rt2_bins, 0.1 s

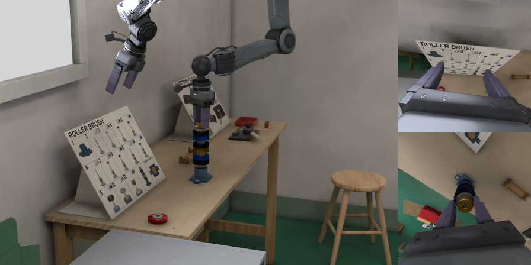R 219 3 213, 0 1 -100, 75 -66 -1, 42. L 397 281 382, 43 -4 -90, -9 -100 0, 92. Base. Camera -468 1934 709, 33 -91 -25, -94 -34 0

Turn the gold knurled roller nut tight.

0 128 128 128 128 128 128 126 128 128 128 128 128 128 4 128 128 128
